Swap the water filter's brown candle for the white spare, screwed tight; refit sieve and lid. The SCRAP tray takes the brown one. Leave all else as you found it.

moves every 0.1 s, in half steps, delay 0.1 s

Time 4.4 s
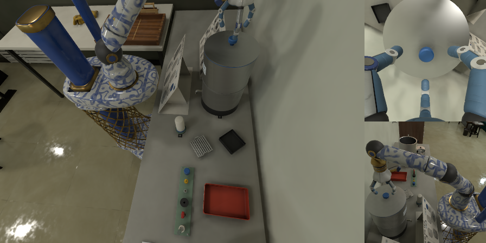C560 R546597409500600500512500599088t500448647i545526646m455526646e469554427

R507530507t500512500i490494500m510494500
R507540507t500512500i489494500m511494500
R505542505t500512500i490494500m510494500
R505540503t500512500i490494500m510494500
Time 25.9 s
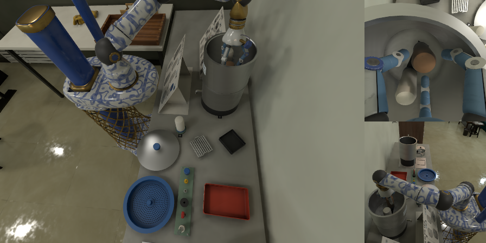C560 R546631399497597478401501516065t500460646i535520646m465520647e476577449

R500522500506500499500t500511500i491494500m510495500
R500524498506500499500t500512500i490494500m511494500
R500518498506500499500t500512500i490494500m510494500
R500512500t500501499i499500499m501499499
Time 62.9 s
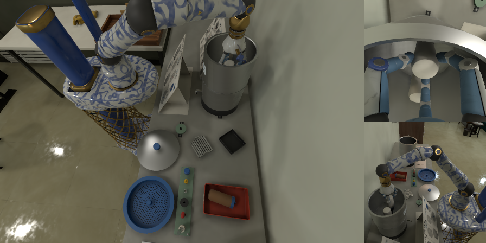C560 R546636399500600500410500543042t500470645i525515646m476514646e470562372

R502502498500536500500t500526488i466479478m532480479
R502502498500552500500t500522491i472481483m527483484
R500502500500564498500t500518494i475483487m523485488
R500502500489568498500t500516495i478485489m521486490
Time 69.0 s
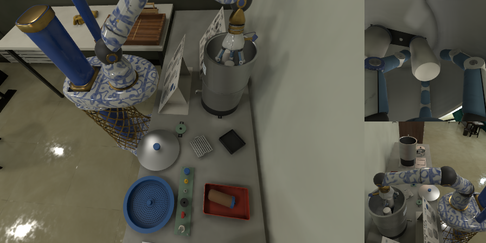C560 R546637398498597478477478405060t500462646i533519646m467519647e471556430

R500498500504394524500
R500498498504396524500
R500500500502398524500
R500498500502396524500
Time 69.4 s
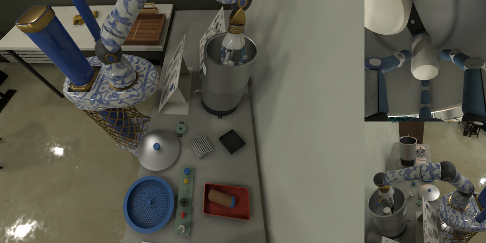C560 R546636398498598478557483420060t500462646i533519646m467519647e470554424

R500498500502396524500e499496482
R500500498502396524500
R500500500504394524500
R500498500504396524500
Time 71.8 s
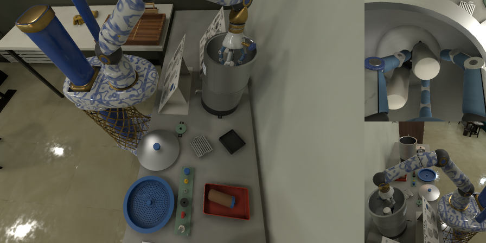C560 R546636398497597477401495489060t500462646i533519646m468519647e471552400

R498498498508500499500t500512500i490494500m510494500
R498498500508508497500t500510500i490494500m509494500
R498500500503546491500t500503498i496498498m505497497
R500500500500586486500t500508496i491495496m510493495
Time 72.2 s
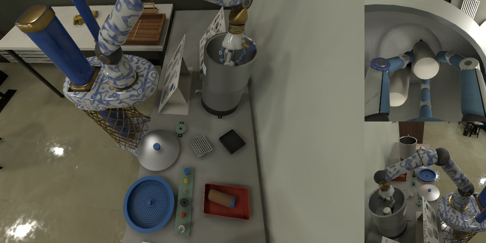C560 R546636398498598482401496490046t500469647i527516647m473516648e470551398

R500500500499604482500t500512494i486493493m515490492
R500500500499606482500m514490493
R500498500497604482500i486494495m513490494
R500498500497604482500i487495496
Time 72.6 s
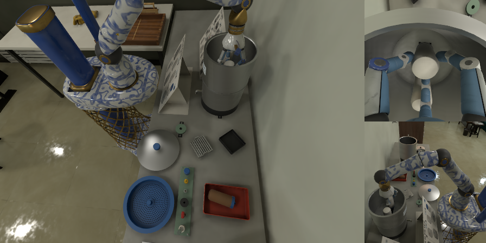C560 R546636399498599483421509560044t500469647i527514645m475515646e470551402

R500498500497608480500m512491495
R500498498497606480500t500513495i488496497
R500498500497606480500
R500498500497606480500
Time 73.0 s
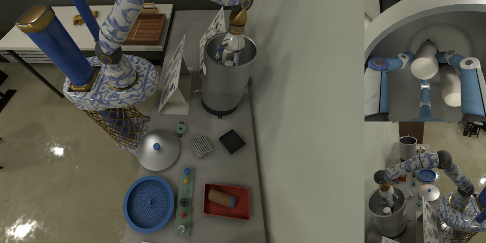C560 R546636399498599484491516598044t500469647i526514644m474515646e470551406

R500498500497608480500
R500498498495606481500i490495498m514490494
R500498498495606483500
R500500500495606481500
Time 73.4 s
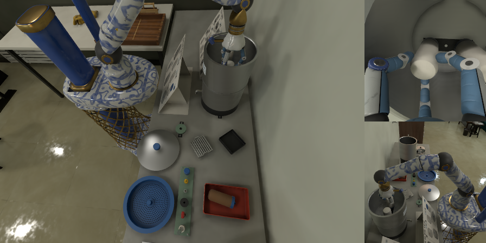C560 R546636399498599484559514579044t500469646i525515644m473515647e470551410

R500500500495606481500
R498500500497606482500
R498500500497608482500i491492498m515490493
R500500500495606483500
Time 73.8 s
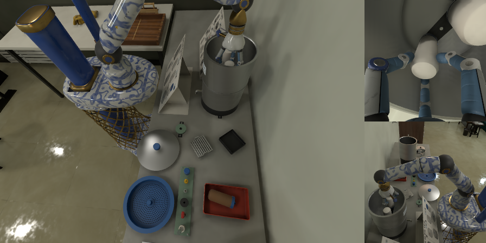C560 R546636399498599484599504510044t500470646i525516645m473515647e470551415

R500502500495606483500
R500502500495606481500
R500502500495604481500t500510497i489491496
R500502500495604483500e502510534
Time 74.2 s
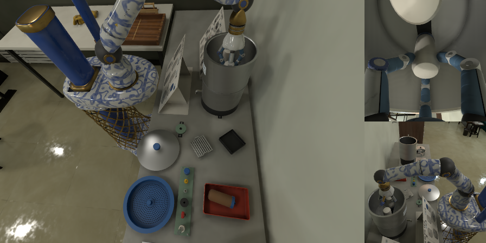C560 R546636398498599484567489426044t500471645i527516646m474516647e470552420

R500502500495606483500t500509498i487490495m514487493
R500502500495606483500
R500504498495606483500
R500504498495606483500t500508498i485491493
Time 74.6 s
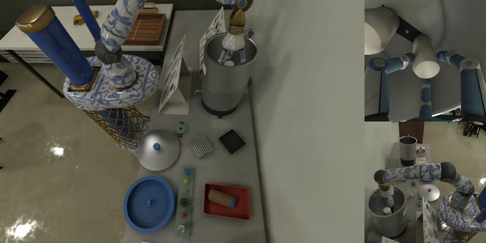C560 R546636399498599484490484402044t500472645i528516647m475517647e470554426

R500504498495606483500
R500504498495606483500
R500504500493606483500t500510498i484493494m511488495
R500504500493606483500
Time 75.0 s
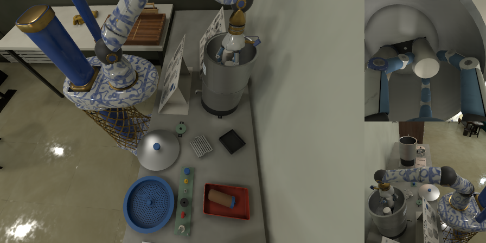C560 R546636399498599485420489441044t500470645i528515647m476515646e471557431

R500506500495608483500
R500506498495598485500m509490496
R502504498496560490500
R502506498497522496500
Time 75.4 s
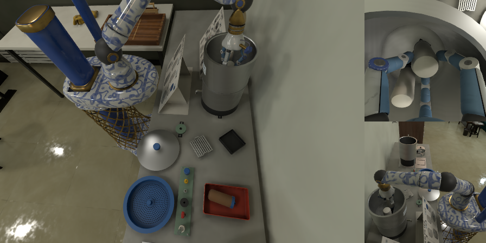C560 R546636399498599484401501516044t500469647i528514647m476514644e472561436

R500504498
hold
R500500500500500500500
hold
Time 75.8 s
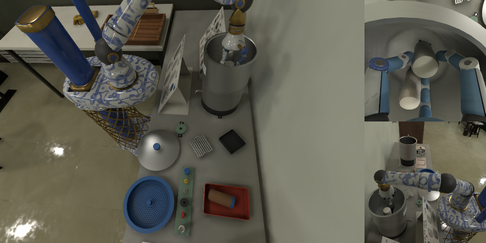C560 R546636399498599484403502526044t500469647i527514647m476514644e472561437

Rt500513496i485494494m509492498
hold
Rt500511496i487495495m507493498
R500504500494500501500t500505498i495498498m503497499
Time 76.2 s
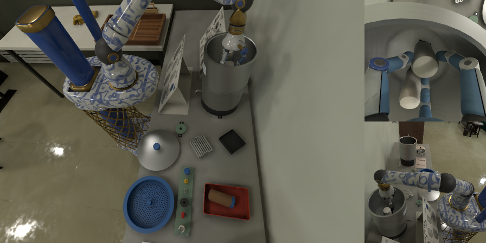C560 R546636399498599485403502526044t500469647i527514647m475514645e472561437

R500506500490498500500t500499500i501500500m501500500e499512520
R500504500490498500500t500499500m499500500
R500504500492496501500t500498500i501501500m499501500e501514520
R500504498495464509500t500498500i501501500m498501500
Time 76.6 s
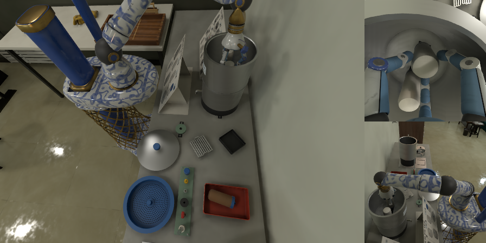C560 R546636399498598480403503525048t500467647i529515647m474514644e472563439

R500502500499422516500t500495500i504503500m496502500
R500498498502400522500i505503499m494504501
R500498498502394524500i503503500m495504502
R500500500502396522500
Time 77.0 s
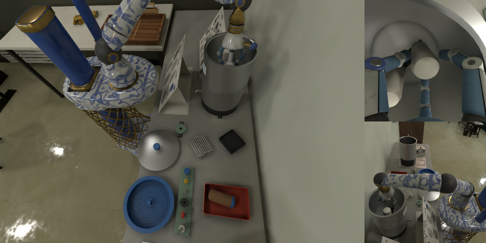C560 R546636398498597478406490466057t500462647i533518647m469517645e472561437

R500500500504394524500i500501500m499501501
R500498500504394524500
R500498500502396524500
R500498500502396522500
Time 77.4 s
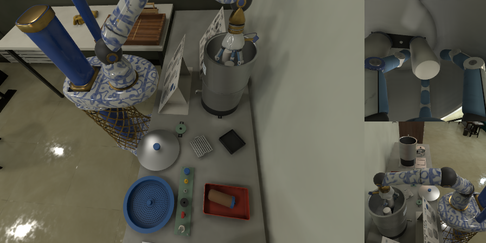C560 R546636398498597478464479409060t500462647i533519647m467519646e471557431

R500498500504394524500
R500500498504396524500
R500500500502396524500
R500500500502396524500
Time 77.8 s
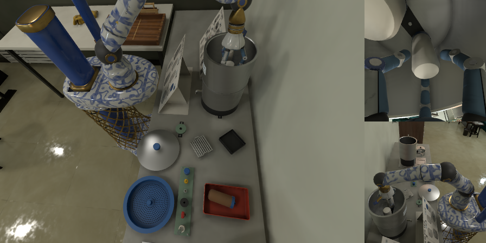C560 R546636398498597478535480408060t500462647i533519647m467519646e470554425

R500498500504396524500
R500498500504394524500
R498500500502396524500
R500500500502396524500e499498484
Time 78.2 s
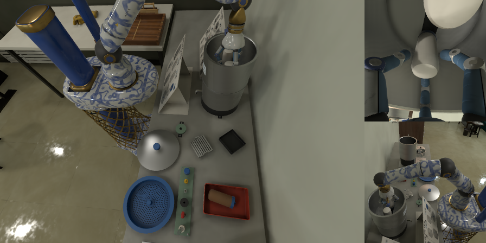C560 R546636398498597478596496472060t500462647i533519647m467519646e470552420

R500500500504394524500
R500500500504396524500
R500498500502396524500
R500500500502396524500
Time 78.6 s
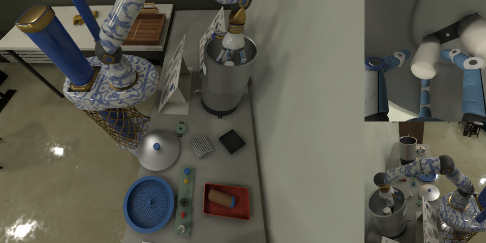C560 R546636399498598478590511542060t500462647i533519647m467519646e470552415

R500500500502394524500
R500500500502394524500
R500500500502394524500
R500498500504396522500
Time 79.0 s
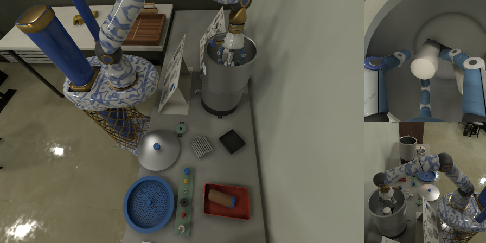C560 R546636399497597477518523596060t500462647i533519647m467519646e470551410

R500498498504396522500
R500500498502396524500
R500500500502396524500
R500500500502394524500
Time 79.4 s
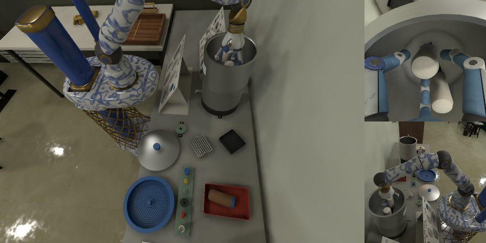C560 R546636399498597478440517579060t500462647i533519647m467519646e470551405

R498500500502394524500
R500500500502396524500
R500500500504398522500
R500498500503430516500
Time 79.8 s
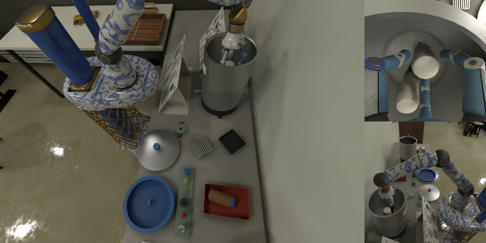C560 R546636399498597477401500511060t500462647i533519647m467519646e471552401

R500498498501474506500
R500500500500496500500
hold
Rt500502500i498499500m501499500
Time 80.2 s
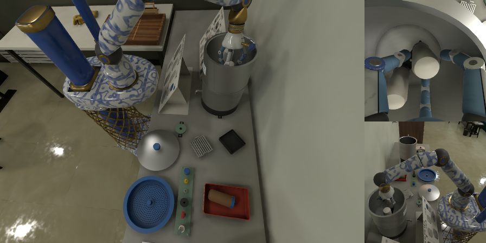C560 R546636399498597478401495489060t500462647i533519647m467519646e471552399

R500500500502502500500t500508500i494496500m506496500
R500500498506500499500t500513500i489494500m510494500
R498500498506500499500t500513500i489494500m510494500
R498498500506504499500t500502499i495497499m504498499
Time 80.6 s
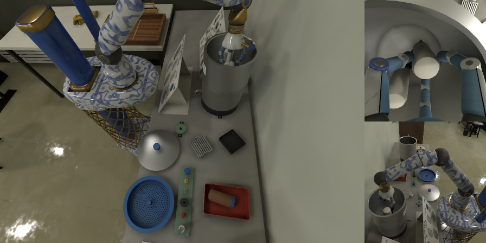C560 R546636398498598480401496489047t500469647i527516647m473515647e470552398

R498500500505534495500t500509496i491494496m509495496
R498502500502574488500t500516493i482490491m516490492
R500500500499596484500t500520492i478489489m520488490
R500500500497600482500i479489490
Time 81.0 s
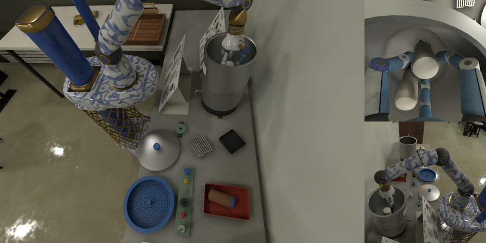C560 R546637399498599483401501517045t500469647i527514646m474515646e470552398

R500498500497598482500
R500498500497600482500i480490492m518489492
R500498500497600482500
R500498500497598482500
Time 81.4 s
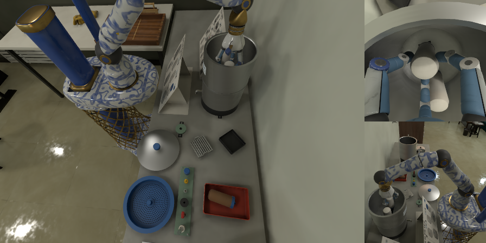C560 R546637399497599483450513586044t500469647i526513645m475514646e470551403

R500498498497598480500
R500498498495600481500i482492494m519489492e495494529
R500498500495600481500
R500498500495600481500t500520491i485491495m520488490
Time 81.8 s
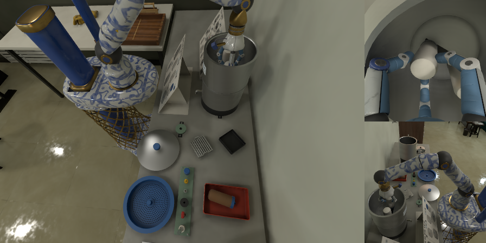C560 R546637399497599484525516595043t500469647i524514643m473514647e470551407

R500498498495600481500
R500500498495600483500i486490496m521488489
R498500500495600483500
R498500500493600483500
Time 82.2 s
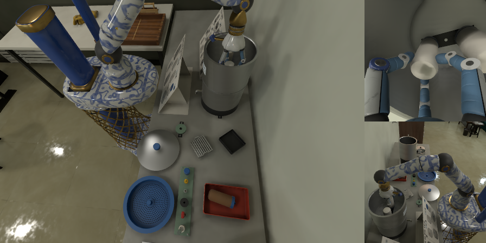C560 R546637399498599485586510550043t500470647i524515643m473514647e470551411

R498500500493600483500i487488498
R498500500493598483500
R498500500493600483500t500518493i486487496m522486488
R500502500495600483500
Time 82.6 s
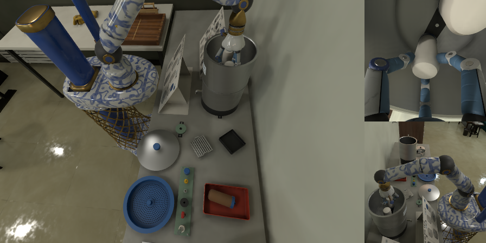C560 R546636398498599485599500486043t500471646i525516644m473515647e470551416

R500502500495598485500i484486494m521485488
R500502500493598485500
R500504500493600485500e502512536
R500504500495600485500
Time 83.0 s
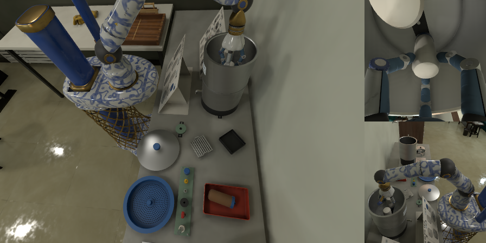C560 R546636399498599484552488415044t500472645i526516646m474516647e470552420

R500504500495598485500t500516494i481485492m520483488
R500504498493598485500
R500504500493600485500
R500504500493598485500t500515495i479486490m518483489
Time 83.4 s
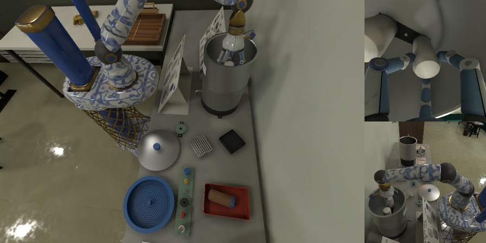C560 R546636399498599485477485404043t500472645i528516647m476517646e470555426

R500504498494564489500
R500504498495524497500
hold
R500504498496500501500i478487489m516483490
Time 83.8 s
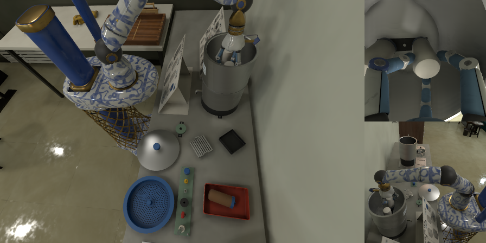C560 R546636399498599484441486420043t500472645i528515648m476516645e471556430

hold
hold
R498502500496510499500
R498504500497524496500
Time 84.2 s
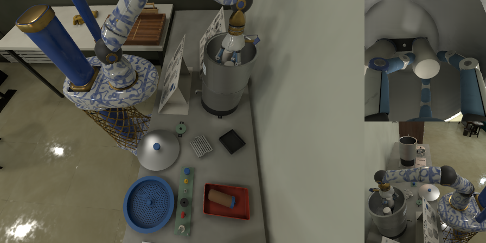C560 R546636399499599484440487421043t500472645i527516648m476516645e471556430

R498504498497532496500
R498502498495534497500
R500504500495534495500i477487489m515483492
R500504500495534495500
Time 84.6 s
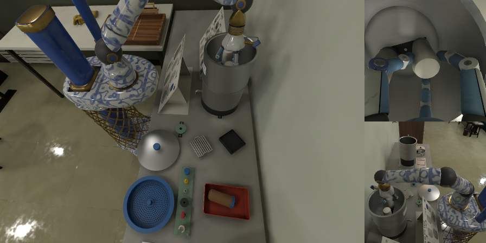C560 R546636399499599484422489438043t500471645i528515648m476516645e471557431

R498502500495532497500
R500502498495534497500
R500504498497534494500
R498504498497534494500i476489488m513482492
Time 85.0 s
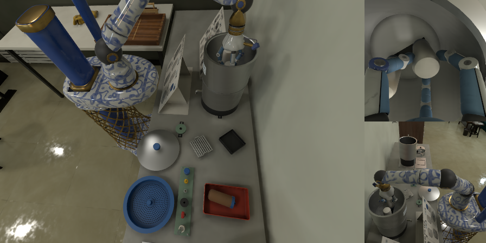C560 R546636399498599484410492458043t500471645i528514648m477516644e471558433

R500502498495534495500
R500502500495534495500i475491488m512482493
R500502498495528497500
R500502498496520499500i473492488m510481494
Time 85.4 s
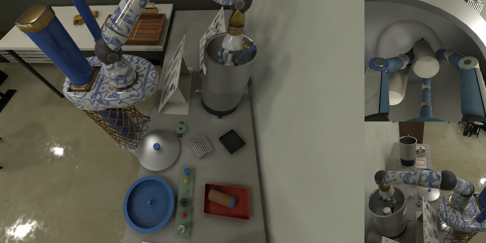C560 R546636399499599484401496484043t500470646i530512648m478516644e471559435

R500502498498516498500i472493488m508479494
R500500498500498500500i472495488
hold
Rt501517494i471495487m507478493
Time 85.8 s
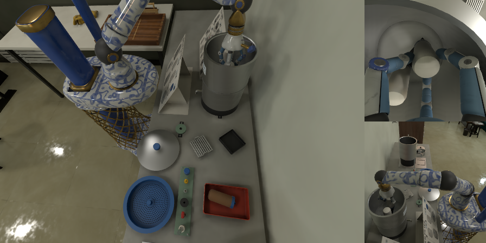C560 R546636399499599485401497486043t500470646i530512648m478516644e471559435

R500500500
hold
Rt501515495i474495489m510484495
R500500498494506501500t500506499i489498497m504493499
R502498498490506502500t500499500i501500500m499500500
R501496496488504502500t500499500i501501500m499500500
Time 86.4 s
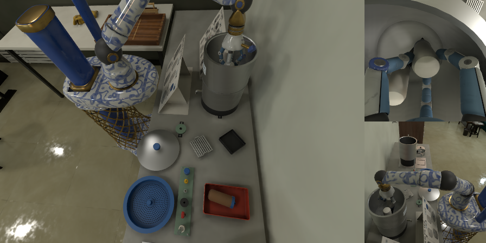C560 R546636399499599484401496486044t500470646i530512648m478517644e471559435

R501496496488502502500t500498500i501501500m498500500
R502480498t500499500i502501500m499500500
R502458500t500496500i504503500m497501500
R500430498t500495500i504504499m494501501
